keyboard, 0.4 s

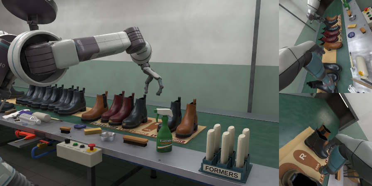R 91 268 1687, -15 97 -21, 86 3 -51, 73, tips 21 11 153, 30 105 155, 6 105 155. L -715 145 1842, 2 96 27, -100 1 3, 119, tips 21 14 152, 30 -130 154, 6 -130 154. Base. Camera 1253, 0 16 99, 100 -1 0

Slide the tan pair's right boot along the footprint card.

R> d96 s54 i7 l3
